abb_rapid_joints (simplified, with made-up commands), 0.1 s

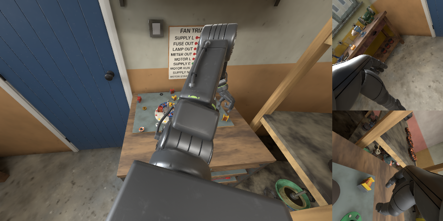R joints 14 121 -113 77 145 -64 107, -124 -643 954, 6 26 -96, -97 23 0, 24, tips 13 14 104, 13 65 106, 5 37 62, -8 34 55, -18 33 50. L joints -30 128 26 121 78 -44 66, 504 262 1066, 0 0 -100, -100 0 0, 81, tips 13 10 103, 18 -89 104, 3 -90 105, -11 -90 102, -24 -88 86. Torso joints 730. Base. Head -75 43. Camera 72 -81 1406, 19 -71 -68, -97 -26 0
T_ROB_R: MoveAbsJ [14.1,121.1,-113.3,76.9,145.3,-63.7,107.1], v10, fine, tool0;
T_ROB_R: g_MoveTo 24.4;
T_ROB_R: Set_thumb [12.5,13.6,104.2];
T_ROB_R: Set_index [12.8,64.7,105.5];
T_ROB_R: Set_middle [5.3,36.5,62.3];
T_ROB_R: Set_ring [-8.1,34.2,55.2];
T_ROB_R: Set_little [-18.1,32.8,50.2];
T_ROB_L: MoveAbsJ [-29.8,128.2,25.5,120.7,77.9,-43.7,65.8], v10, fine, tool0;
T_ROB_L: g_MoveTo 80.6;
T_ROB_L: Set_thumb [12.6,10.3,103.3];
T_ROB_L: Set_index [17.8,-89.0,104.3];
T_ROB_L: Set_middle [3.3,-89.5,105.3];
T_ROB_L: Set_ring [-10.6,-90.1,102.1];
T_ROB_L: Set_little [-23.7,-87.9,85.8];
Set_torso [730.5];
Set_base [0.0,0.0,0.0];
Set_head [-75.0,43.0];

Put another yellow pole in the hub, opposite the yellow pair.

T_ROB_R: MoveAbsJ [21.3,118.5,-121.2,72.4,143.4,-62.0,104.2], v400, fine, tool0;
T_ROB_R: g_MoveTo 24.5;
T_ROB_R: Set_thumb [12.6,13.9,104.2];
T_ROB_R: Set_index [12.8,64.8,105.5];
T_ROB_R: Set_middle [5.3,36.6,61.7];
T_ROB_R: Set_ring [-8.2,34.0,55.3];
T_ROB_R: Set_little [-18.0,32.9,50.3];
T_ROB_L: MoveAbsJ [-29.9,128.2,25.5,120.7,77.7,-43.7,66.0], v10, fine, tool0;
Set_torso [731.3];
